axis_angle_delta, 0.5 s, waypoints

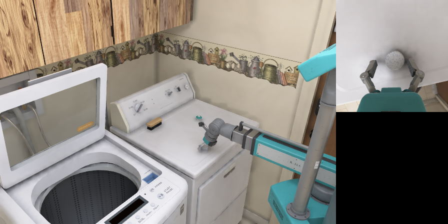R 516 428 931, 36 20 -91, 49 -87 0, 64. Camera -877 788 1935, 87 -10 -48, -10 -99 1

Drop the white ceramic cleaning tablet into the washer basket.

position: 0.0 0.0 0.0; gripper: 3.6
